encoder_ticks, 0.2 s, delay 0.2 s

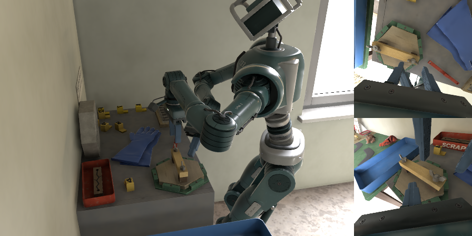R joints 67 -12 -96 101 -149 47 -134, 248 310 70, 13 83 -55, 99 -15 1, 0. L joints 82 82 -70 134 -82 99 -90, 307 312 134, 0 0 -100, 61 -79 0, 48. Torso joints 419. Base. Camera -42 1309 716, 29 -85 -44, -95 -32 -1
2812,1909,953,3194,349,2587,521,0,2977,2985,1251,3574,1110,3178,1020,48,419,0,0,2048

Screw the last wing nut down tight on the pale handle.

2833,1950,967,3255,363,2607,528,40,2994,3008,1272,3571,1140,3201,999,70,419,0,0,2048
